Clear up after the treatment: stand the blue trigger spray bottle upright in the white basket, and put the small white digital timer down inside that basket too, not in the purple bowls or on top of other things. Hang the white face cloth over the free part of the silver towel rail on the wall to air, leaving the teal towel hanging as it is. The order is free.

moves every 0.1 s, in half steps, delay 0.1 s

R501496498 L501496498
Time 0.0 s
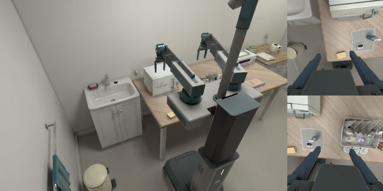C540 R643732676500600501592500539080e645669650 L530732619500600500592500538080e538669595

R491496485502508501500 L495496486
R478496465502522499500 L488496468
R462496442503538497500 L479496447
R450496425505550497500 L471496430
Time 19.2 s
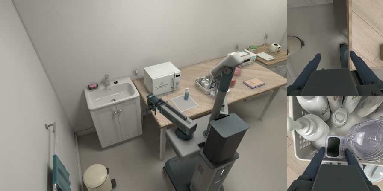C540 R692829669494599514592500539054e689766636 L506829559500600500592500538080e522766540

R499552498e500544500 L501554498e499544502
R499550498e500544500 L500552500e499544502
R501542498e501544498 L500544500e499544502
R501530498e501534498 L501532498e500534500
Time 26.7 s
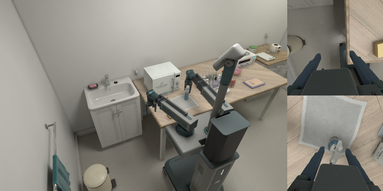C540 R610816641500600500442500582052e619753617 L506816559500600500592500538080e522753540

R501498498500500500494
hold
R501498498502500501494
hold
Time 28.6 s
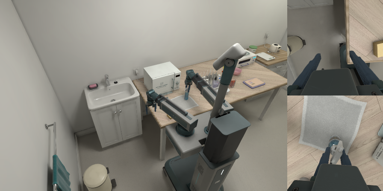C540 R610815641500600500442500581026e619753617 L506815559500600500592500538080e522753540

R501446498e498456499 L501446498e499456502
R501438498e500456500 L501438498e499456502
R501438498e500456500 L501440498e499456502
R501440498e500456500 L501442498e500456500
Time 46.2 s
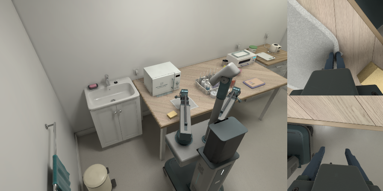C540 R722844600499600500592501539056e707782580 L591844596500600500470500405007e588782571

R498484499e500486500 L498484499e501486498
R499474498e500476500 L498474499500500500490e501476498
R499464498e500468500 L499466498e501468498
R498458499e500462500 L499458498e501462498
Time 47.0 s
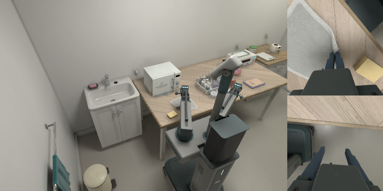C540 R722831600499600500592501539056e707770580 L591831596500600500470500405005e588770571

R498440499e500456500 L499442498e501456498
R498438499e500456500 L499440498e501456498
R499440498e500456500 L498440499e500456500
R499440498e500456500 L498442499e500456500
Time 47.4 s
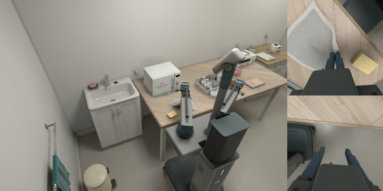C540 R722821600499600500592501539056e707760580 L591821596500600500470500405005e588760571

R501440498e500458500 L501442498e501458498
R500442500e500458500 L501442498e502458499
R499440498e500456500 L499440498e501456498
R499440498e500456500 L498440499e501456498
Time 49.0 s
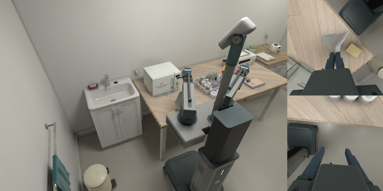C540 R722781600499600500592501539056e707720580 L591781596500600500470500405005e588720571

R499442498e500456500 L499442498e501456498
R499446498e500456500 L498446499e500456500
R499454498e500458500 L498454499e500458500
R498464499e500468500 L499466498e501468498
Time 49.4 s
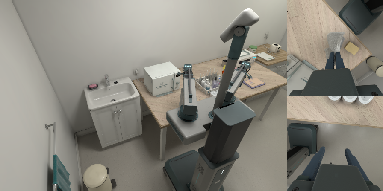C540 R722771600499600500592501539056e707710579 L591771596500600500470500405005e588710571

R498478499e500480500 L499478498e501480498
R499490498e500492500 L499490498e501492498
hold
hold
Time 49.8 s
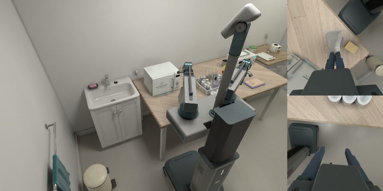C540 R722767600499600500592501539056e707705579 L591767596500600500470500405005e588705571

hold
hold
hold
hold
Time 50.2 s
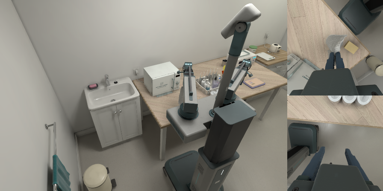C540 R722768600499600500592501539056e707705579 L591767596500600500470500405005e588705571

hold
hold
hold
hold
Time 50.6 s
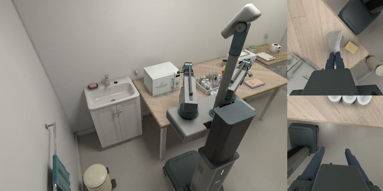C540 R722767600499600500592501539056e707705579 L591767596500600500470500405005e588705571

hold
hold
hold
hold
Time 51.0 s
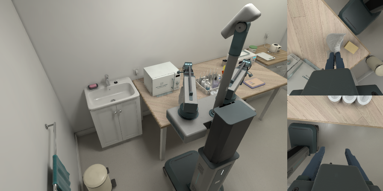C540 R722767600499600500592501539056e707705579 L591767596500600500470500405005e588705571

hold
hold
hold
hold
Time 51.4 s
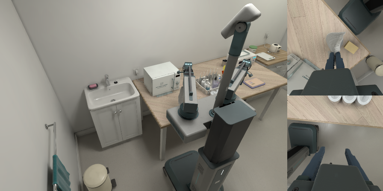C540 R722767600499600500592501539056e707705579 L591767596500600500470500405005e588705571

hold
hold
hold
hold
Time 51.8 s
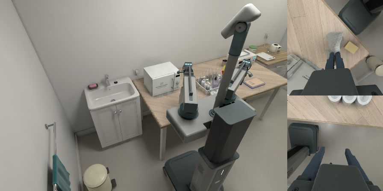C540 R722767600499600500592501539056e707705579 L591767596500600500470500405005e588705571

hold
hold
hold
hold
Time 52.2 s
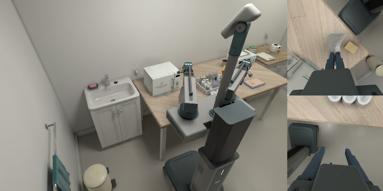C540 R722767600499600500592501539056e707705579 L591767596500600500470500405005e588705571

hold
hold
hold
hold
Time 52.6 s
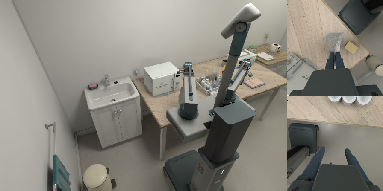C540 R722767600499600500592501539056e707705579 L591767596500600500470500405005e588705571

hold
hold
hold
hold
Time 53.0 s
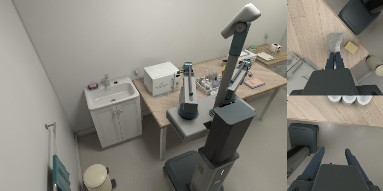C540 R722767600499600500592501539056e707705579 L591767596500600500470500405005e588705571

hold
hold
hold
hold
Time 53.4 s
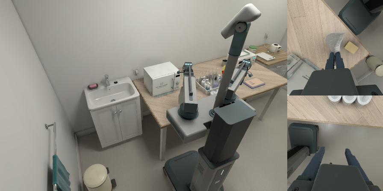C540 R722767600499600500592501539056e707705579 L591767596500600500470500405005e588705571

L474498489502492501500
L446498477504484501500
L419498464504476499500
L399498459504468499500
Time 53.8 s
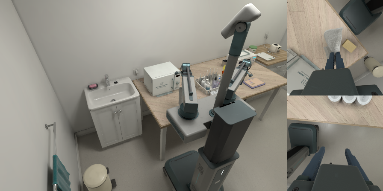C540 R722768600499600500592501539056e707705579 L584767593500600501477501403005e584705568

L390498462506464500500
L388498470506464502500
L386496476506460502500
L384496484506458502500
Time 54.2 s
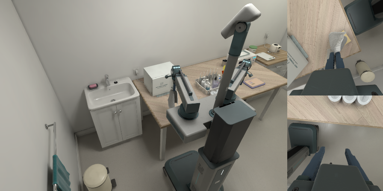C540 R722767600499600500592501539056e707705579 L560767586500600505504505400005e566705558

L381496487509456505500
L381496489511456505500
L383494488511456505500
L384494484511456507500
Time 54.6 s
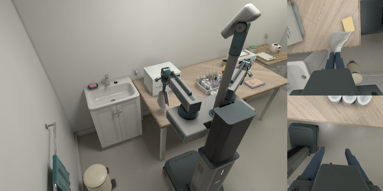C540 R722767600499600500592501539056e707705579 L534767582496599512536512408005e548705552

L384492475512456509500
L384492471512458509500
L384490469513460512500
L385486467514460516500
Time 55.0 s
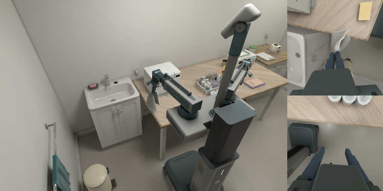C540 R722767600499600500592501539056e707705579 L509766577486597518562523425005e533705546

L385484465514460518500
L386480463514462518500
L388478456513464520500
L394476447511466522500
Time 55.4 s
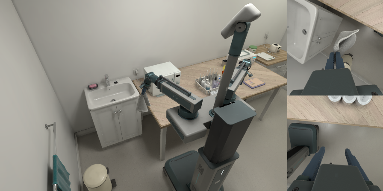C540 R722767600499600500592501539056e707705579 L483763569468592521577538449005e521705538

L396474439511464522500
L399472436509466521500
L400470432508468523500
L403468431506470524500
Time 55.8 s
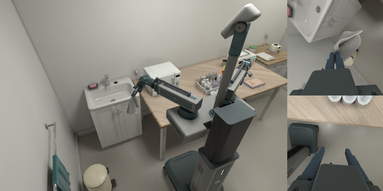C540 R722767600499600500592501539056e707705579 L461758555449584517580554473005e513705530

L405464429505472526500
L405458429505474528500
L407454428504476530500
L409452428502478530500
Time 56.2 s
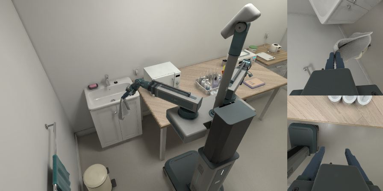C540 R722767600499600500592501539056e707705579 L440750540432572508572569491005e505705522

L411452429501478529500
R500498500 L411450429501478529500
L414448427499480529500
L414446425499480529500
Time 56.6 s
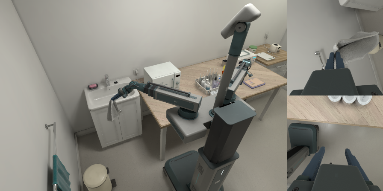C540 R722767600499600500592501539056e707705579 L420740524418557497557582502005e496705516

L417444424499480529500
L416444426497482528500
L418444427495484528500
L418444428495484526500
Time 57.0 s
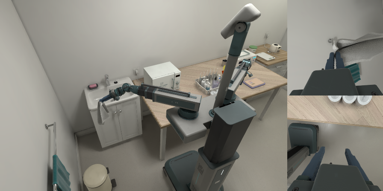C540 R722767600499600500592501539056e707705580 L402729507409539484539592507005e484705510

L417444430495486526500
L415444432495490526500
L414446434494492523500
L414446434494492523500
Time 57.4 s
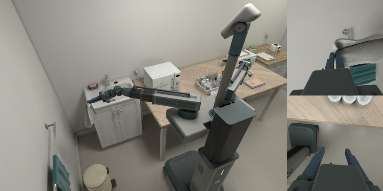C540 R722767600499600500592501539056e707705580 L383718492406522474521598506005e469705504

L416446434494492523500
L417448437494492523500
L422452442495494519500
L426458445495496517500
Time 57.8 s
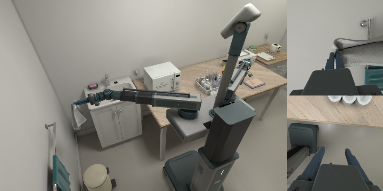C540 R721767600499600500592501539056e707705580 L364708478405505468505600502005e451705496

L427462447494496515500
L427464447494496515500
L429464448496496515500
L430464450496498515500
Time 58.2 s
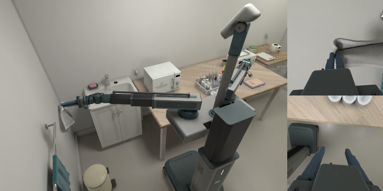C540 R721767600500600500592501539056e707705580 L348701466406494466494600498005e434705488

L430466450494498513500
L431466449494496513500
L430464450494496515500
L432466453496498514500
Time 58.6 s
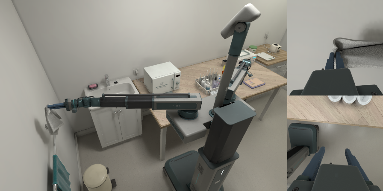C540 R721767600500600500592501539056e707705580 L332695455408483464484599494004e417705479

L446472461497498512500
L465480474498498508500
L485486486
L499492496499500502500
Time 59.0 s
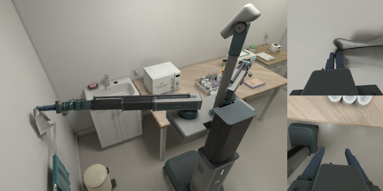C540 R721767600500600500592501539056e707705580 L321690448410476463478597492004e403705473

hold
hold
hold
hold
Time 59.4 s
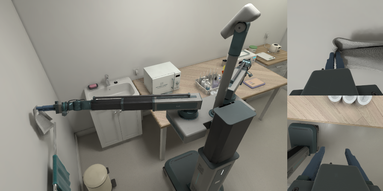C540 R721767600500600500592501539056e707705580 L321690447410476463478597492004e403705472

hold
L503494503
hold
hold
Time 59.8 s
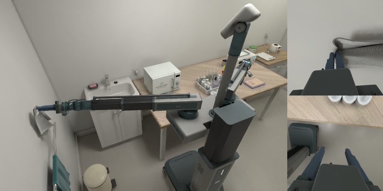C540 R721767600500600500592501539056e707705580 L322690448410476463477597492004e403705472

L502496499
hold
hold
hold
